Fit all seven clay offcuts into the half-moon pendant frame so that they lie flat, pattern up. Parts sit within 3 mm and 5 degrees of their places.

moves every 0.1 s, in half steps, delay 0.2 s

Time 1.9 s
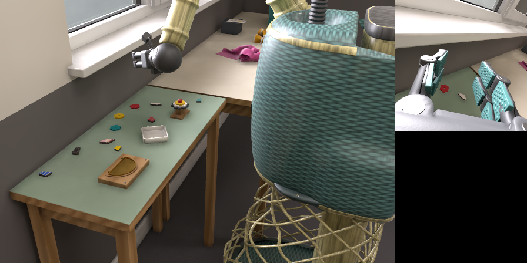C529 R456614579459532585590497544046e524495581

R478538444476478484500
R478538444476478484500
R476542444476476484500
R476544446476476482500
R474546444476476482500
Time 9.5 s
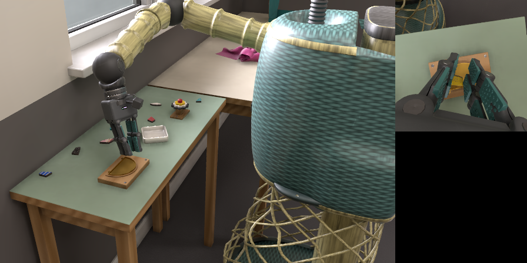C529 R455650493525594475430500428021e477578622

R510508490500462500500
R510514492500462500500
R508524494502470500500
R504528494502480500500
R502518496500490500500
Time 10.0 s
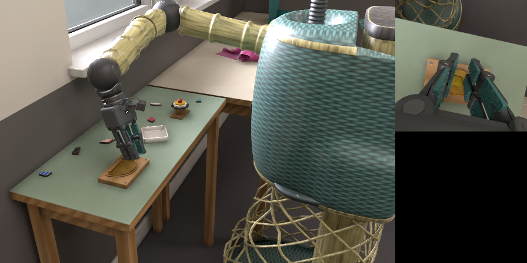C529 R458652490532594486459500409021e473583614

hold
hold
hold
R500504500
R500510500
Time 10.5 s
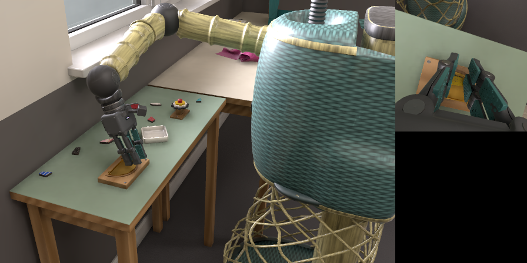C529 R458655490533594488465500406021e472586612

R500508500500498502500
hold
R500498500500500500500
hold
R500500500
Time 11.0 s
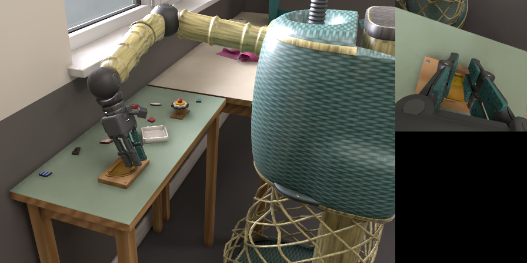C529 R458656490532594488466500406021e472586612

R500506498
R500510498
R500512500
R500514500
R502510500
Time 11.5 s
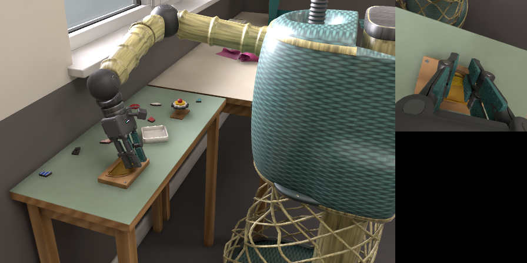C529 R458658489533594488466500406021e472587611

R504506500
hold
R502502500500500500510
R500502500500500500505
hold
